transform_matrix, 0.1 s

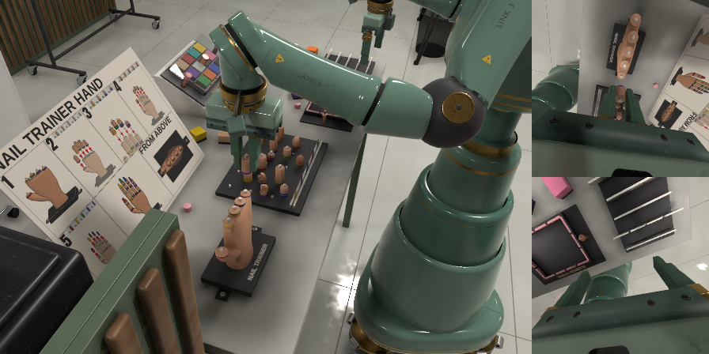R 366 -189 107, 0 0 -100, 0 -100 0, 110. L 354 527 212, -1 -1 -100, 98 20 -1, 17. Base. Camera 46 1017 693, 36 -65 -67, -87 -49 1
right matrix: 1.000 0.000 -0.001 0.366 0.000 -1.000 0.000 -0.189 -0.001 0.000 -1.000 0.107; gripper: 0.110
left matrix: -0.202 0.979 -0.005 0.354 0.979 0.202 -0.012 0.527 -0.011 -0.008 -1.000 0.212; gripper: 0.017
base: 0.000 0.000 0.000

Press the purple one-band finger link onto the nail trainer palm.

right matrix: 1.000 0.000 0.000 0.366 0.000 -1.000 0.000 -0.189 0.000 0.000 -1.000 0.107
left matrix: -0.176 0.984 -0.011 0.353 0.984 0.176 -0.005 0.536 -0.003 -0.011 -1.000 0.215; gripper: 0.000
